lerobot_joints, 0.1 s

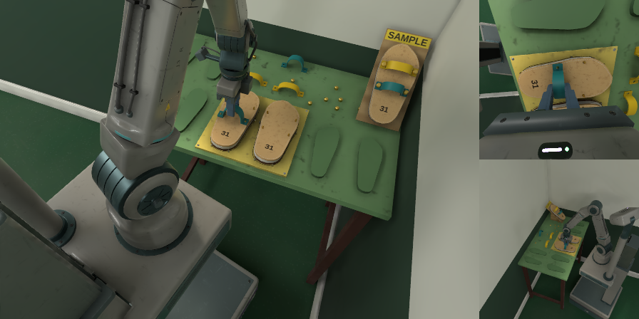R joints 15 20 24 132 -15 31 -82, 420 39 72, 0 0 -100, 98 22 0, 21. Torso joints 479. Base. Camera -94 -294 700, 50 29 -82, 55 -84 3
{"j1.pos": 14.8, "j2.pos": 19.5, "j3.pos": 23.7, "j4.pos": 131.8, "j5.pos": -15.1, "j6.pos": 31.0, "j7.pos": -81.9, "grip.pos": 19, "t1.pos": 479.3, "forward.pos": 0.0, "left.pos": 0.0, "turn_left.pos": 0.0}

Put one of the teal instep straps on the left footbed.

{"j1.pos": 14.8, "j2.pos": 19.5, "j3.pos": 23.7, "j4.pos": 131.8, "j5.pos": -15.1, "j6.pos": 31.0, "j7.pos": -81.9, "grip.pos": 30, "t1.pos": 479.3, "forward.pos": 0.0, "left.pos": 0.0, "turn_left.pos": 0.0}
